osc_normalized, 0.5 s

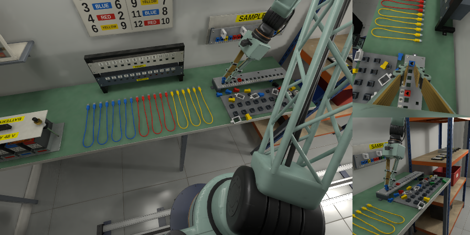R 667 -254 939, 0 39 -92, 100 0 0, 21. Base. Camera 48 195 1579, 53 -12 -84, -22 -98 0

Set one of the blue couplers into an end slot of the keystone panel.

[-0.011, -0.006, -0.055, -0.017, -0.011, 0.000, 0.85, 0.000, 0.000, 0.000]
